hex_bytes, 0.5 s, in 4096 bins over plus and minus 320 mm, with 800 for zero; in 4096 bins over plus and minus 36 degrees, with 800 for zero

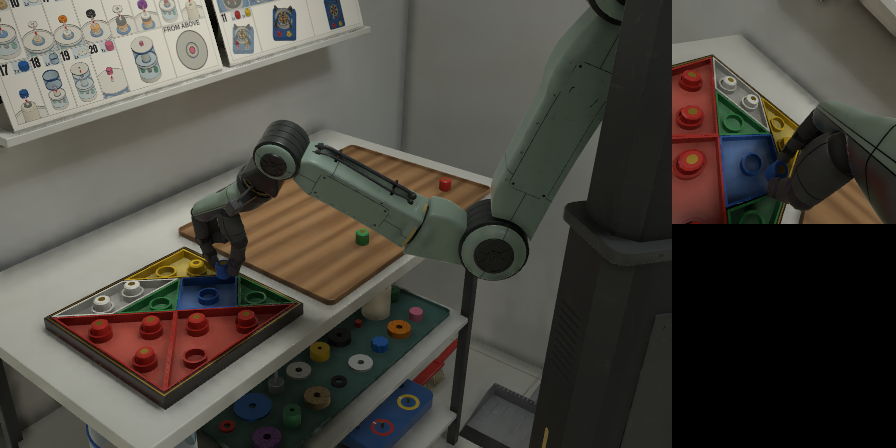R -187 647 1048, 0 100 0, -82 0 58, 12, tips 19 32 149, 21 73 150, 8 55 76, -14 52 68. Base. Camera 718, 0 48 88, 100 -1 0

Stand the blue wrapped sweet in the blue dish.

8A082B870800800800FFF800800800800800800800800800800800800800800800
